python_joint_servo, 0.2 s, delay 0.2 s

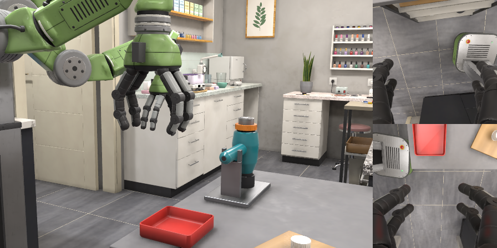R joints -29 10 71 36 110 159 129, 509 39 255, 0 0 -100, 98 17 0, 75, tips 18 -46 147, 18 45 147, -18 45 147, -18 -45 147. L joints 72 -51 86 77 121 147 139, 173 475 167, 0 0 -100, 0 -100 0, 126, tips 18 74 147, 18 -74 147, -18 -74 147, -18 74 147. Torso joints 793. Base. Camera 957 -472 364, -59 79 -16, 80 59 1
right.servo_j([-0.504, 0.166, 1.239, 0.634, 1.922, 2.780, 2.251])
right.gripper.move(0.075)
right.move_thumb(0.018, -0.046, 0.147)
right.move_index(0.018, 0.045, 0.147)
right.move_middle(-0.018, 0.045, 0.147)
right.move_ring(-0.018, -0.045, 0.147)
left.servo_j([1.251, -0.895, 1.509, 1.343, 2.107, 2.563, 2.426])
left.gripper.move(0.126)
left.move_thumb(0.018, 0.074, 0.147)
left.move_index(0.018, -0.074, 0.147)
left.move_middle(-0.018, -0.074, 0.147)
left.move_ring(-0.018, 0.074, 0.147)
torso.move(0.793)
base.move(0.000, 0.000, 0.000)

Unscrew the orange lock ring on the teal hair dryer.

right.servo_j([-0.507, 0.172, 1.235, 0.632, 1.921, 2.780, 2.253])
right.gripper.move(0.076)
left.servo_j([1.251, -0.887, 1.508, 1.335, 2.108, 2.563, 2.427])
base.move(0.001, 0.004, 0.009)
